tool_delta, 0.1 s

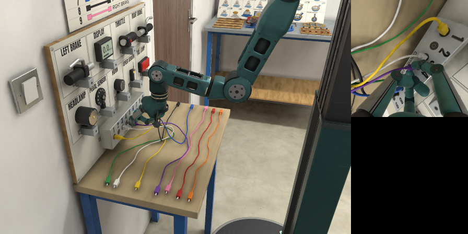R -151 612 1022, -63 75 19, -72 -66 22, 21, tips 0 29 104, 12 7 151, -12 7 151. Base. Camera 1511, 0 50 87, 100 0 0

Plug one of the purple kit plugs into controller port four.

R500504504500500500485i487492492m513492492 B500500500
